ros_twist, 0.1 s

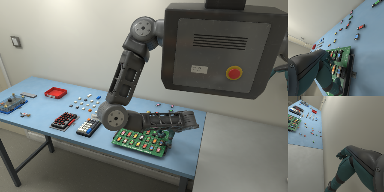R 353 -381 308, 1 0 -100, 64 77 0, 96, tips 15 -12 123, 21 106 124, 4 106 125, -13 107 122. L 86 158 41, -22 25 -94, -74 -67 0, 29, tips 16 -16 107, 16 -78 107, 6 -44 74, -10 -40 66. Base. Camera -721 81 803, 83 19 -52, 23 -97 1

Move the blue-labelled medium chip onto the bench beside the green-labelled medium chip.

right_twist: {linear: {x: 0.000, y: 0.000, z: 0.000}, angular: {x: 0.00, y: 0.00, z: 0.00}}
right_gripper: {position: 0.096}
right_thumb: {thumb_x: 0.000, thumb_y: 0.000, thumb_z: 0.000}
right_index: {index_x: 0.000, index_y: 0.000, index_z: 0.000}
right_middle: {middle_x: 0.000, middle_y: 0.000, middle_z: 0.000}
right_ring: {ring_x: 0.000, ring_y: 0.000, ring_z: 0.000}
left_twist: {linear: {x: -0.005, y: -0.015, z: 0.005}, angular: {x: 0.57, y: 0.30, z: -1.24}}
left_gripper: {position: 0.030}
left_thumb: {thumb_x: 0.000, thumb_y: 0.000, thumb_z: 0.000}
left_index: {index_x: 0.000, index_y: 0.000, index_z: 0.000}
left_middle: {middle_x: 0.000, middle_y: 0.000, middle_z: 0.000}
left_ring: {ring_x: 0.000, ring_y: 0.000, ring_z: 0.000}
cmd_vel: {linear: {x: 0.000, y: 0.000}, angular: {z: 0.00}}
